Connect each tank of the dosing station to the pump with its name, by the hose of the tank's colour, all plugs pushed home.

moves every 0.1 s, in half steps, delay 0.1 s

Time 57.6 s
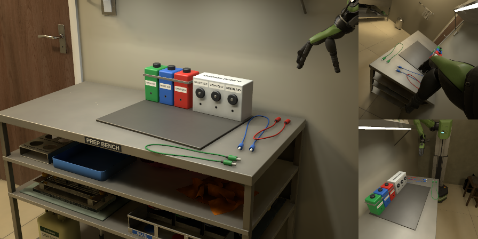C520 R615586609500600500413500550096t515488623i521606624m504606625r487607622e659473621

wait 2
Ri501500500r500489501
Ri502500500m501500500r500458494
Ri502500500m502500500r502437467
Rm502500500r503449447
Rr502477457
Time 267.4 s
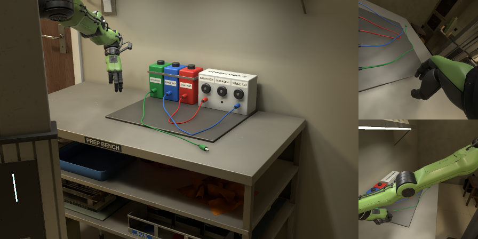C520 R439638735500600498516498401036t515522624i524572625m506572625r490540566e422565695

Re500484500
R498498500
hold
hold
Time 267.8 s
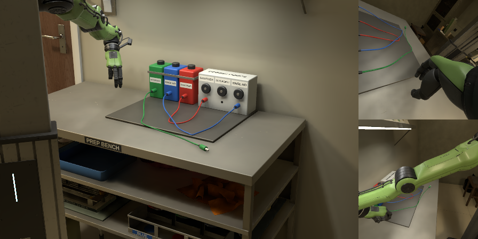C520 R439634734500600498516498401036t515522624i524572625m506572625r490540566e422561695

hold
hold
B500500494
B500500483
B500500471
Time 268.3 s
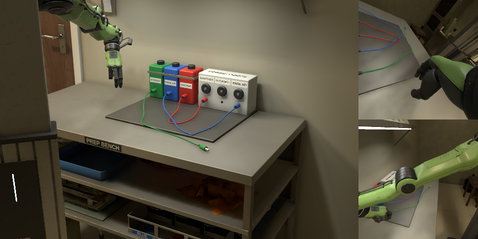C520 R441634734501600498515498401036t515522624i524572625m506572625r490540566e423561694

R504500499 B500500461
B500500452
B500500443
R502498498 B500500436
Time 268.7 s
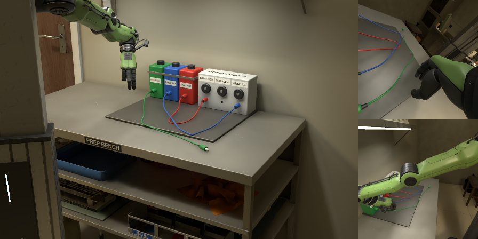C520 R458635725500600498503498400036t515522624i524572625m506572625r490540566e434561689

B500500430
B500500425
B500500421
R500500500 B500500419
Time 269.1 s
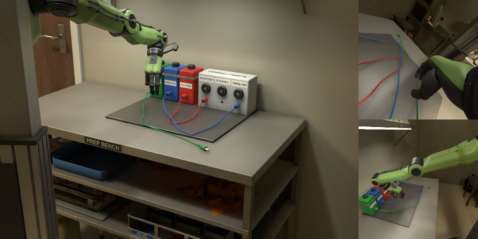C520 R485634704500600498482498402036t515522624i524572625m506572625r490540566e453561675

B500500417
B500500418
B500500421
B500500424
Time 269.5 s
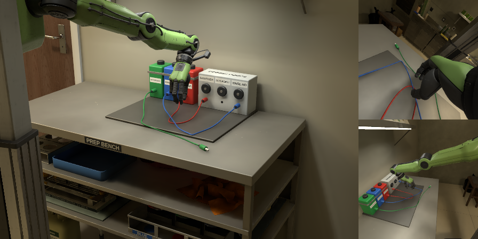C520 R510634674499600498459498409036t515522624i524572625m506572625r490540566e472561654

B500500429
B500500435
B500500443
R498500502 B500500451
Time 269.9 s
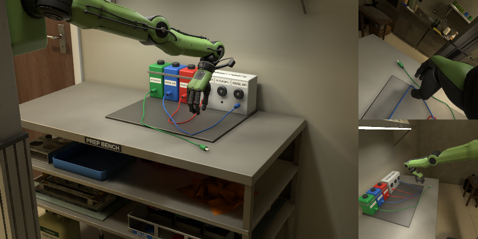C520 R525634645499600498442498419036t515522624i524572625m506572625r490540566e484561632

B500500460
B500500470
B500500482
R499498504 B500500492
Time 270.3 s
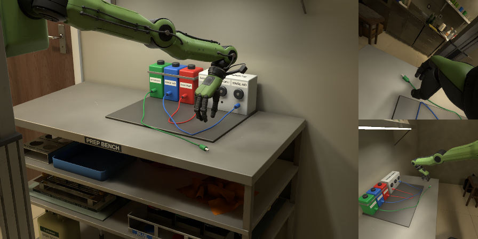C520 R530634629499600498433498426036t515522624i524572625m506572625r490540566e488561618

hold
R497500504
hold
hold
